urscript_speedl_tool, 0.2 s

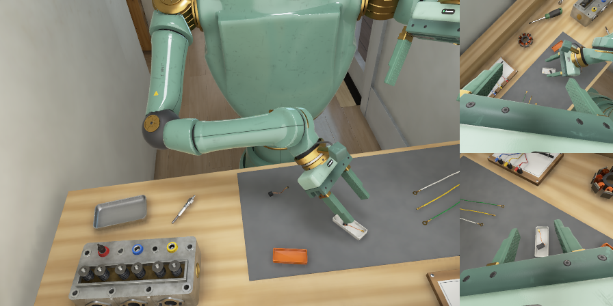R 182 626 429, 57 67 -47, -63 0 -78, 60. L 267 371 470, -38 77 -51, -58 23 78, 110. Camera 705, -8 72 69, 99 11 0

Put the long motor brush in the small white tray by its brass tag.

speedl(in_tool([-0.009, -0.001, -0.171, 0.00, 0.00, 0.00]), a=5) # right
rq_move(115) # right
speedl(in_tool([0.000, 0.000, 0.000, 0.00, 0.00, 0.00]), a=5) # left
rq_move(0) # left
